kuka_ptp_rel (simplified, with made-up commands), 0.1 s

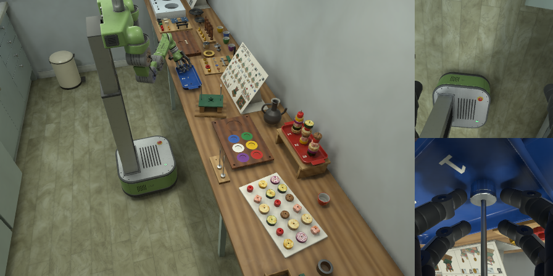R joints -64 20 50 28 12 -130 53, 430 195 885, 44 -36 -82, 63 78 0, 31, tips 18 -23 147, 18 24 146, -18 22 146, -18 -22 146. L joints 89 27 55 26 129 137 -134, 95 750 933, 0 0 -100, 100 10 0, 126, tips 18 74 147, 18 -74 147, -18 -74 147, -18 74 147. Torso joints 683. Base. Camera 4 -1731 2141, 20 67 -71, 96 -29 0

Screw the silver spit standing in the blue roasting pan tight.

R: PTP_REL {A1 0.00, A2 -6.76, A3 2.51, A4 7.17, A5 -2.82, A6 5.44, A7 -13.34}
R: GRIP(30.5)
L: PTP_REL {A1 0.00, A2 -0.05, A3 0.06, A4 0.01, A5 -0.02, A6 0.03, A7 -0.02}
